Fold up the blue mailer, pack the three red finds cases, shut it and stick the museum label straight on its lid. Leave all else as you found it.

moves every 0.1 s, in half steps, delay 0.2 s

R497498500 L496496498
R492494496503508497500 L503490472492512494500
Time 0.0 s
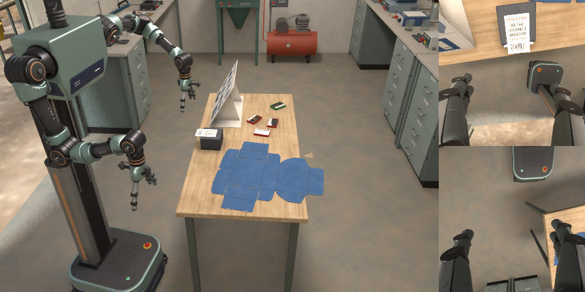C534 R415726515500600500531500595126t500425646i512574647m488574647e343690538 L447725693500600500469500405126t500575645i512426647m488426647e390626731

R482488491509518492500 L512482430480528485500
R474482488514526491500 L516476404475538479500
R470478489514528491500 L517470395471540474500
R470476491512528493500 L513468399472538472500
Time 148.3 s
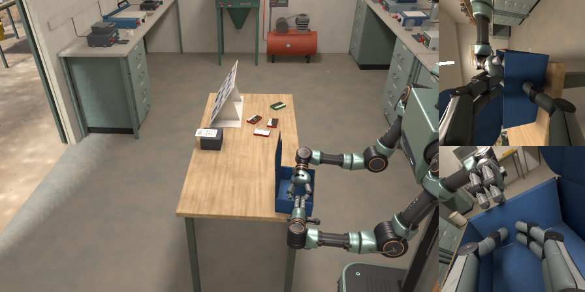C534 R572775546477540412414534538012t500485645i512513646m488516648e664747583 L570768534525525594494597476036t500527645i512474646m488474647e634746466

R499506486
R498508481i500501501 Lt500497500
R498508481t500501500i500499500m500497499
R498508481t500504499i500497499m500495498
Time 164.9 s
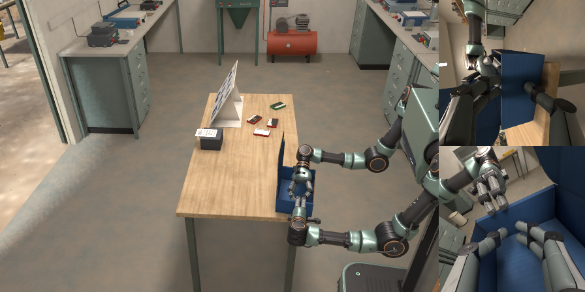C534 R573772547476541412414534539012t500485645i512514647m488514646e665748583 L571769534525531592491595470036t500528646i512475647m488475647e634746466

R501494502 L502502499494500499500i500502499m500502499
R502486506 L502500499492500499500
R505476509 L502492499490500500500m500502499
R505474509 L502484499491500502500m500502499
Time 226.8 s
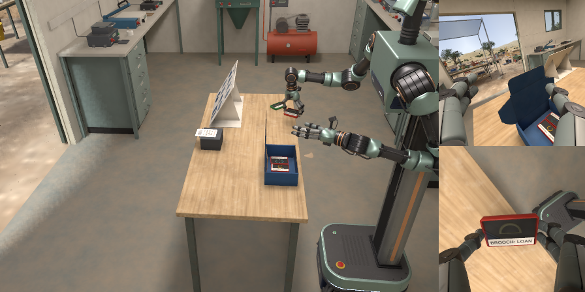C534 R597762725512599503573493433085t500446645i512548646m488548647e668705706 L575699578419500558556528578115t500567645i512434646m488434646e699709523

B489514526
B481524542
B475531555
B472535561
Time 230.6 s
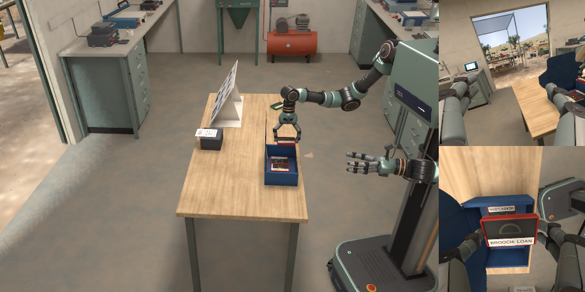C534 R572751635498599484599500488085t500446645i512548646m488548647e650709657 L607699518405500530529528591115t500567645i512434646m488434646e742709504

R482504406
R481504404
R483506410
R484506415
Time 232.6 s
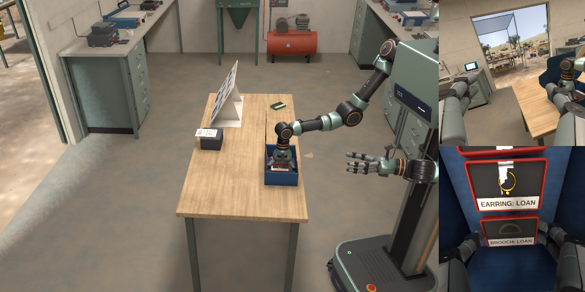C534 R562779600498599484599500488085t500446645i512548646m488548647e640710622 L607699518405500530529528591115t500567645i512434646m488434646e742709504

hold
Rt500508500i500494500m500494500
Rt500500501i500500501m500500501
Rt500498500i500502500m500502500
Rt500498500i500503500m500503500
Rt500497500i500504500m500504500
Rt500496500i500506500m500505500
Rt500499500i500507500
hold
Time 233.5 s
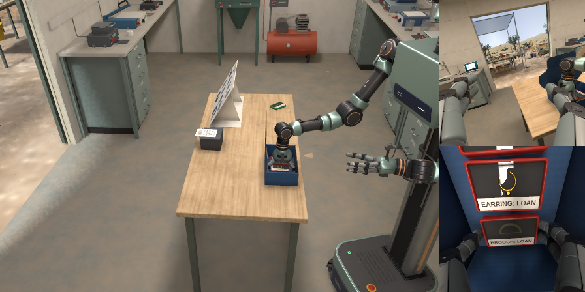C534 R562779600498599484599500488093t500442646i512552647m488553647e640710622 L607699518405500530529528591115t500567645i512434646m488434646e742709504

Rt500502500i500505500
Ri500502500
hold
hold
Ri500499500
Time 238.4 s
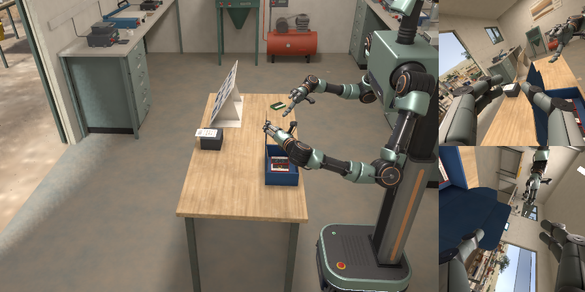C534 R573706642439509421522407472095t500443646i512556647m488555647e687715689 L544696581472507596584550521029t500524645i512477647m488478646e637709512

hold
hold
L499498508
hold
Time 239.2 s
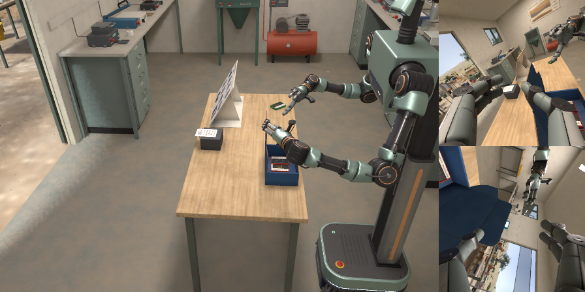C534 R573705641439510421522407471095t500443646i512556647m488555647e687715688 L544696579472506596584550521029t500524645i512477647m488478646e637710512

R501504502 L501504502
R501514502e497516500 L501514502e498516501
R503528500e498534501 L503528500e498532501
R503540500e499542498 L503538500e498542501
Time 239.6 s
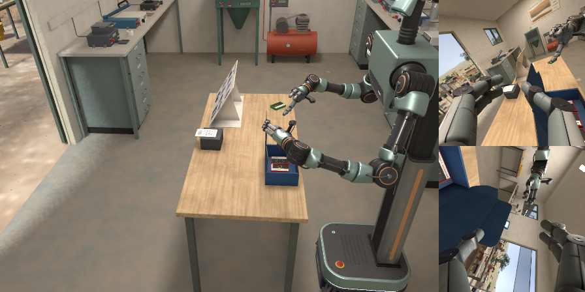C534 R573706641439510421522407471095t500443646i512556647m488555647e687717688 L544697579472506596584550521029t500524645i512477647m488478646e637711512

R502550499e499544496 L503548500e501544504
R502548499e499542496 L503548500e501542504
R503542500e499542498 L503542500e500542503
R503538500e498540501 L502536499e497540500
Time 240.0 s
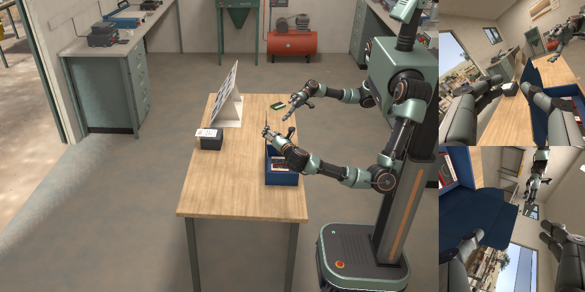C534 R573716641439510421522407471095t500443646i512556647m488555647e687726687 L544707579472506596584550521029t500524645i512477647m488478646e638720513

R501536502e498540501 L502536499e497540500
R501538502e497540500 L503540500e498540501
R503538500e497540500 L503538500e498540501
R503538500e499540498 L501538502e498540501
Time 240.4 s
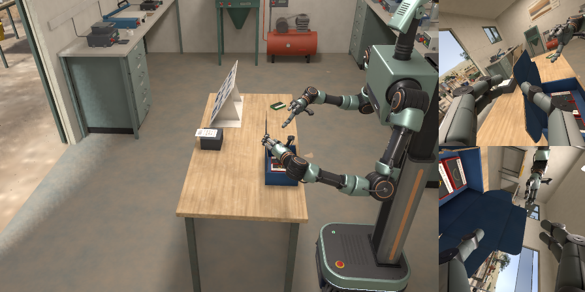C534 R573726641439510421522407471095t500443646i512556647m488555647e687735688 L544717579472506596584550521029t500524645i512477647m488478646e638729512

R503538500e499540498 L500536500e498540501
R503538500e497540500 L503536500e498540501
R503532500e497540503 L503532500e499540498
R502518499e495534504 L503518500e496532498
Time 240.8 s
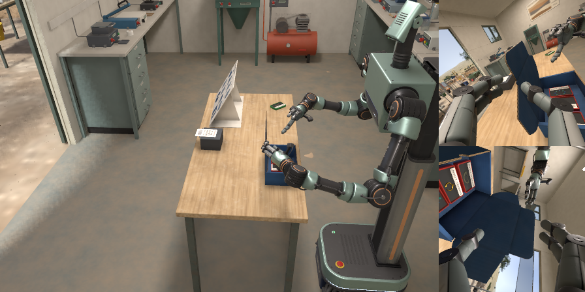C534 R573735641439510421522407471095t500443646i512556647m488555647e687744688 L544726579472506596584550521029t500524645i512477647m488478646e638738513

L502504499
hold
hold
hold
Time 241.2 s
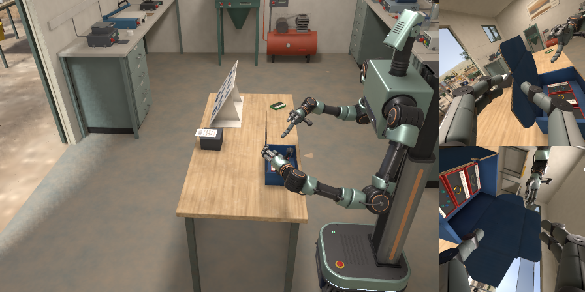C534 R573738641439510421522407471095t500443646i512556647m488555647e687748688 L544728579472506596584550521029t500524645i512477647m488478646e637742512

hold
L494494474500512500500
L482488447501524502500
L469496443508524501500
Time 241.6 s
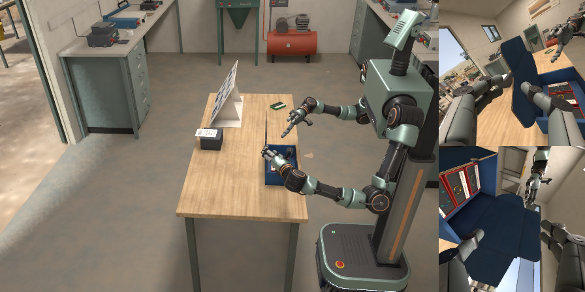C534 R573738641439510421522407471095t500443646i512556647m488555647e687748688 L543728575478506597585551516029t500524645i512477647m488478646e635741511

L463508452513520500500
L477506475508512501500
L495500494
hold
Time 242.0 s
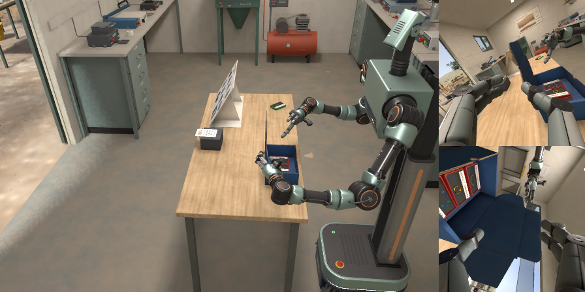C534 R573738641439510421522407471095t500443646i512556647m488555647e687748688 L537728567491500600586550508029t500524645i512477647m488478646e622735512

hold
hold
hold
hold
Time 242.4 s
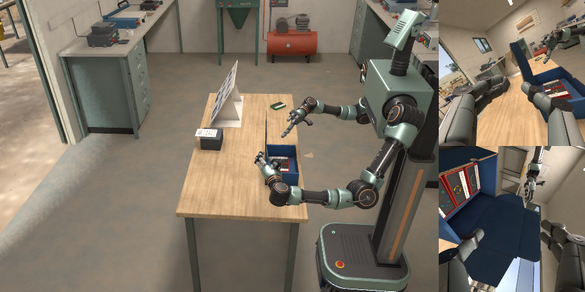C534 R573738641439510421522407471095t500443646i512556647m488555647e687748688 L537728567490500600586550508029t500524645i512477647m488478646e622735512

hold
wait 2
R516512497492498496500t500495500i500505500m500505500 L508498532500498500500
R526526494484498493500t500487500i500513500m500514500 L515498563
R522528495486498493500t500483500i500517500m500518500 L517498571500498500500
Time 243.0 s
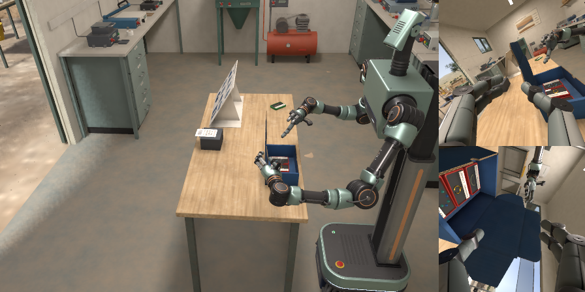C534 R574739640440509421521406474097t500442646i512556647m488556647e688748688 L538729570490500599586550509029t500524645i512477647m488478646e623736513

R513524497493498495500 L512498568
R506520498i500507500 L508498566
R503522500499500498500t500498500i500502500 L508498566
R503522500t500499500 L509498565
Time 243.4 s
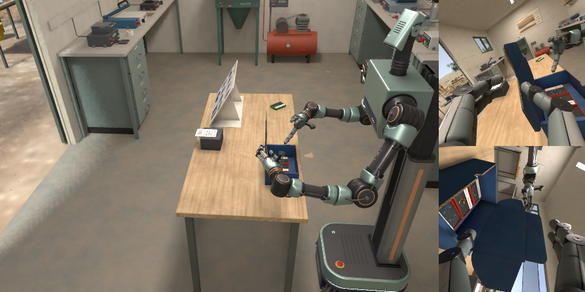C534 R578745640441506420518404480126t500426646i512574647m488574647e691748685 L540728585489500599586550510029t500524645i512477647m488478646e625741523

R503520500 L510498562498500504500
R503516500500500500500t500494498 L508498538496496524500
Rt500490496 L503498513493492545500
Rt500487495 L502500499492492553500
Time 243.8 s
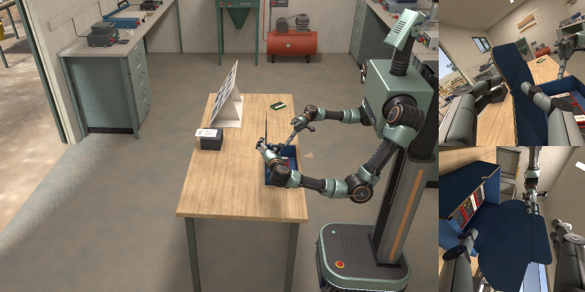C534 R578747640441505420518404481124t500433649i512574647m488574647e692748684 L542728597488500599584553510029t500524645i512477647m488478646e627743532

Rt500485494 L500498497492492556500
Rt500484493 L500498497490492554500
Rt500482492 L502498499489492553500
Rt500481492 L503498500488490554500
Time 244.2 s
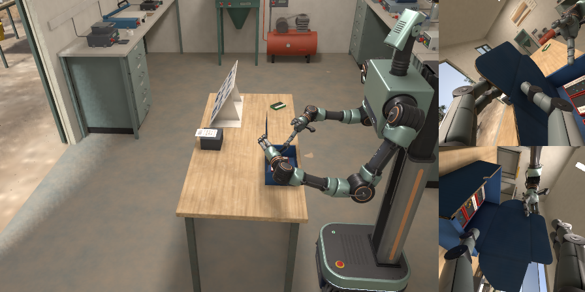C534 R578747640441505420519404480124t500433649i512574647m488574647e692748684 L542728597481500598552585510030t500524645i512476647m488478646e630745532

Rt500480491 L503500500488490554500t500499500
Rt500480491 L500504500486490555500t500498500i500503499
Rt500480490 L494510502486488555500i500504499
Rt500479489 L494520502485486554500t500497499m500502500
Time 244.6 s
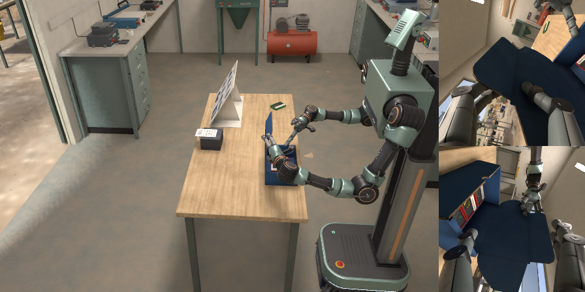C534 R578747639441504420520404481126t500430648i512574647m488574647e691749684 L543728597474500597514599504033t500526646i512473647m488478646e634747531

Rt500479489 L494530502484486550500t500494498i500508498m500504499
Rt500478488 L494544502489490527500t500497499i500508498
L494550505495494507500t500502500i500508498m500502499
Rt500478488 L497540505499496498500t500505502m500503500
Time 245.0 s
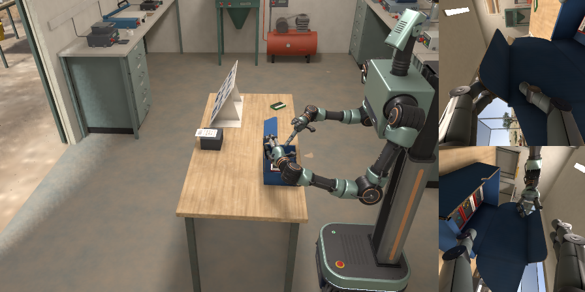C534 R578746639441504420520404481126t500428647i512574647m488574647e691749683 L542733597466499594483598495026t500517643i512470647m488477647e638748533

Rt500478488 Lt500504502m500508499
L497518505t500501501i500511498m500513498
Rt500478488 Lt500499500i500513498m500516497
Rt500478487 L497516505
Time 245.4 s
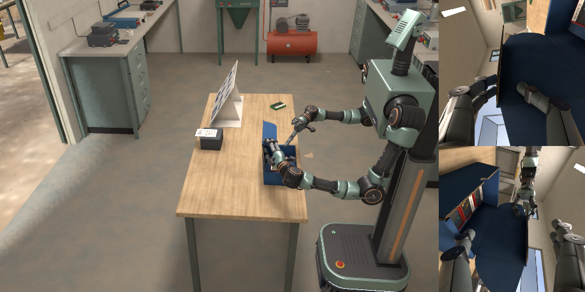C534 R578746639441504420520404481126t500427646i512574647m488574647e691749683 L542736597464498593483598495030t500517643i512470647m488469648e640749533

Rt500478487 Lt500501500i500511498m500515497
Rt500478487 L501512502t500504502i500507499m500512498
L505508491t500522507i500489503m500494502
L509502482t500547506i500465502m500469502
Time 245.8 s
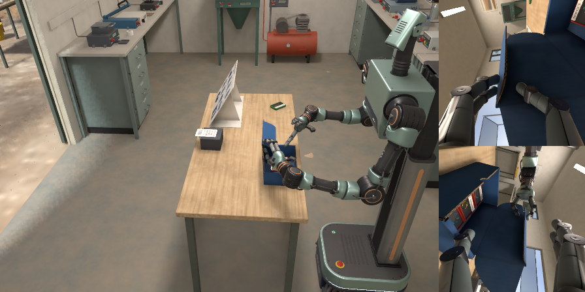C534 R578746639441503419520404481126t500427646i512574647m488574647e691749683 L542736597464498593482598495027t500516643i512473647m488469648e640749533

L511498475t500554502i500457499m500460499
Rt500478488 L511492473t500547494i500465495
L510492471t500531490i500473492m500480495
L507492471t500522489i500489496
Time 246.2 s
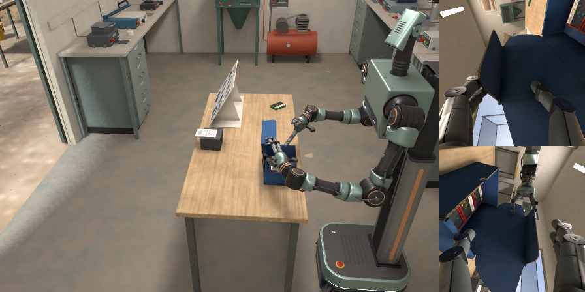C534 R578746639441503419520404481126t500428646i512574647m488574647e691749683 L544735593465500594483598494105t500561650i512438650m488439650e642749527

Rt500478489 L505494465t500506498i500498500
L504498461t500496503i500504502
Rt500479489 L501500457t500490505
L500500456
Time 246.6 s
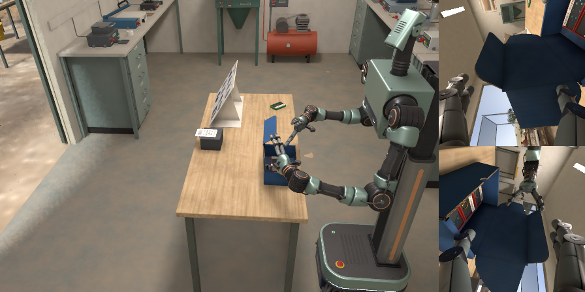C534 R578746639441504419520404481126t500428646i512574647m488574647e691749683 L546734585464500593484598494126t500585641i512422645m488426646e644746518

L499500454499500496500
L493502454496498493500i500501500
L488504458494496487500
Rt500478489 L483506467492494481500
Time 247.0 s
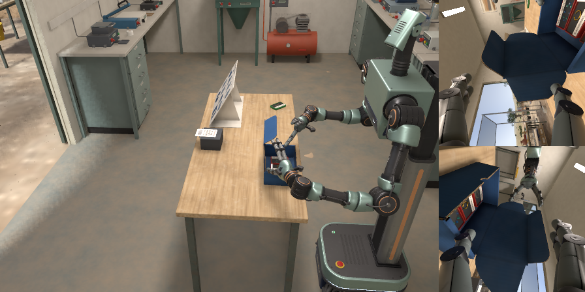C534 R578746639441504419520404481126t500428646i512574647m488574647e691749684 L546734575464501593486599493126t500575645i512425646m488426646e644742508

L477506475491492476500
L473504486492492478500
L464500501492492481500
Rt500480488 L460496515494492484500
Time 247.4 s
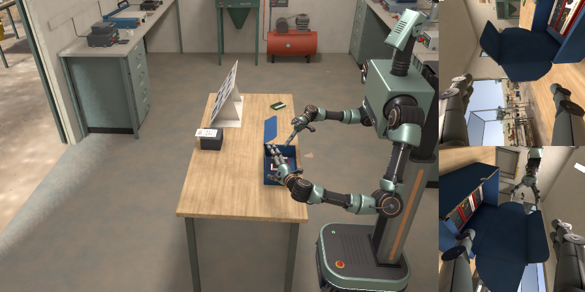C534 R578746639441504420520404481126t500426647i512574647m488574647e691749683 L541736567461513591503599487126t500575645i512426647m488426646e641739504

L461492525497494487500
Rt500479487 L469490531498494491500
L486488537
Rt500477487 L502486543
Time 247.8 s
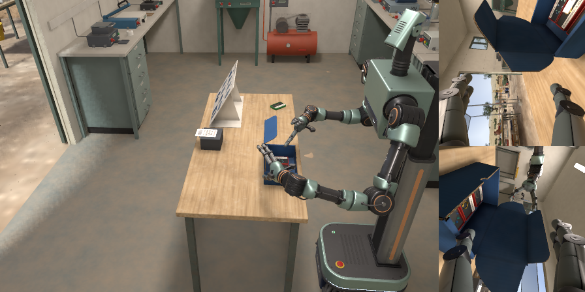C534 R578746639441504420520404481126t500428647i512574647m488574647e691749684 L532735572458520588513598484126t500575645i512426647m488426646e634740511

Rt500476487 L507486543
L513488538
Rt500477487 L526494525
L539500512
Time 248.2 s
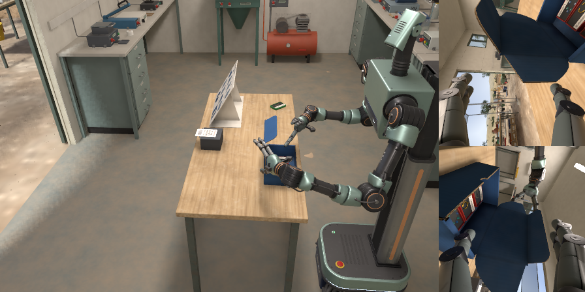C534 R578746639441504419520404481126t500427646i512574647m488574647e691749683 L534732580457520588513598484126t500575645i512426647m488426646e634743518

L543506506
L543506506
Rt500478488 L542506510
L540508517
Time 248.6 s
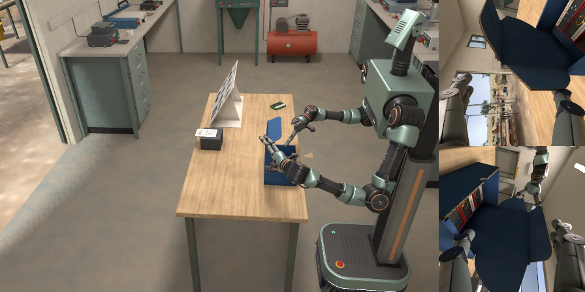C534 R578746639441504420520404481126t500427646i512574647m488574647e691749684 L542733581457520588513598484126t500575645i512426647m488426646e641745515

Rt500478489 L536510525
L531510531
Rt500479489 L522508539
L511506545t500501500
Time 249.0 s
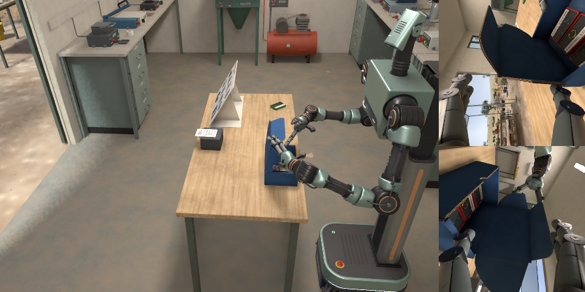C534 R578746639441504420520404481126t500427646i512574647m488574647e691749683 L550734585457520588513598484126t500574646i512426647m488426646e649747517

L501504546
Rt500479488 L506502536500502503500
L533504512500506516500
Rt500477487 L556506490500508526500
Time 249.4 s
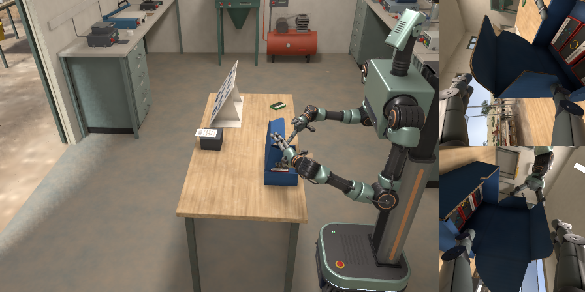C534 R578746639441504419520404481126t500428647i512574647m488574647e691749683 L552735594457520588513598484126t500575645i512426647m488426646e650750528

L561512483503506529500
L555518488502506527500
L549524493500506526500
L542526497502504522500
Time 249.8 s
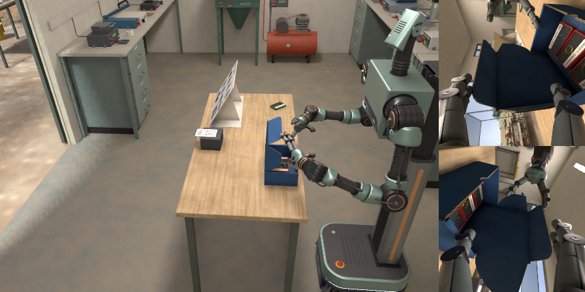C534 R578746639441504419520404481126t500427646i512574647m488574647e691749683 L564737592459512590494599484126t500576645i512426646m488425646e664750521

L530526499503502516500
L516524500500502510500
L506524501
L501524502
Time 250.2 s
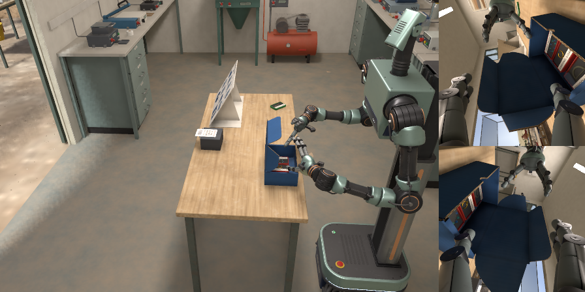C534 R578746639441503419520404481126t500427646i512574647m488574647e691749683 L572743591460505591479597485126t500576645i512426646m488425646e672748519

L500526503
L498522504
hold
Lt500507497
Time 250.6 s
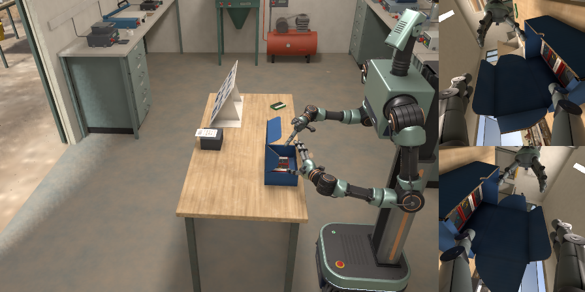C534 R578746639441503419520404481126t500427646i512574647m488574647e691749683 L573747591460505591477596485126t500569648i512426646m488425646e673749521

L497510503t500510496
Lt500511495
R499510506 Lt500513494
R499490506 Lt500514493
R496472517501502492500 Lt500515493
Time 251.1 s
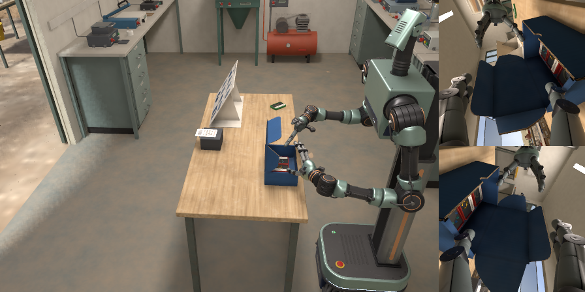C534 R578746639441503419520404481126t500426646i512574647m488574647e691749683 L573747591460505591477596485126t500568648i512426646m488425646e673749521

R485466541501504486500t500485491 Lt500516493
R467466561501504479500t500492495 Lt500517492
R449466576500504474500t500504503 Lt500517492
R433468579500506474500t500515509 Lt500517492
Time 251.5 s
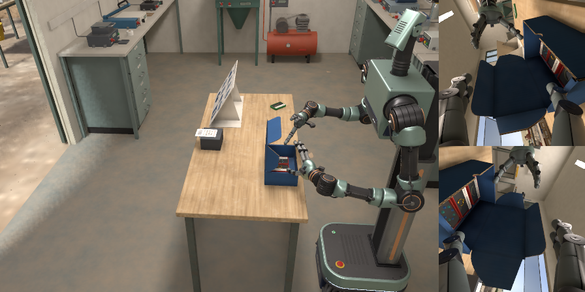C534 R576740644440508420513403481126t500408636i512574647m488574647e688745695 L573747591460505591477596485126t500570647i512426646m488425646e673749520

R418472573497506477500t500516509 Lt500517492
R412478562496506480500t500512506
R409480549496506483500 Lt500517491
R418484529496506485500 Lt500517491
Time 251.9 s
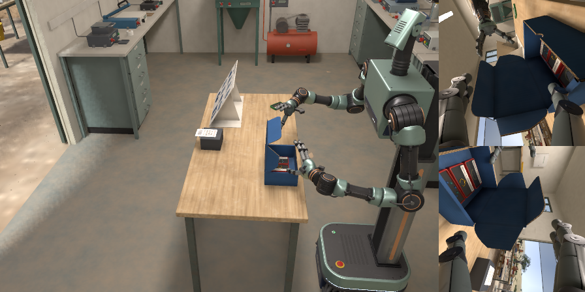C534 R560734661440517422494402483126t500421644i512574647m488574647e670740705 L573747591460505591477596484126t500573647i512426646m488425646e673749521

R431490505495504488500
R452498480496502493500 Lt500518490
R474500462 Lt500519490
R496502457
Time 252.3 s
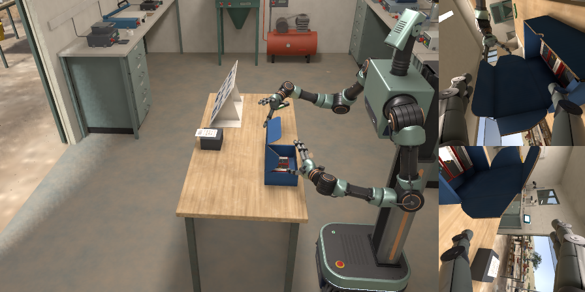C534 R544731666440520423484402487126t500425645i512574647m488574647e654740699 L573747591460505591478596485126t500573647i512426646m488425646e673749520

R514502463 Lt500520489
R527504473500502500500
R536506481
R543508486 Lt500520489
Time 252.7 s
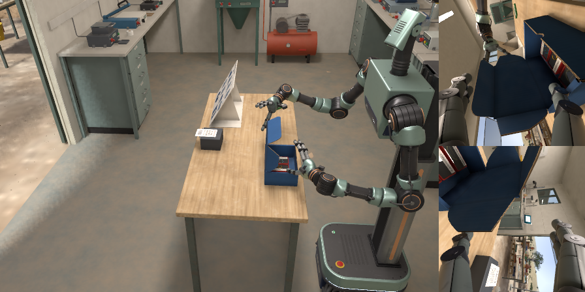C534 R544731658439521423483402487126t500424645i512574647m488574647e656743694 L573746591460505591477596485126t500573646i512426646m488425646e673749521

R541508484
R539510478
R533510471 Lt500519489
R524510463 Lt500519490
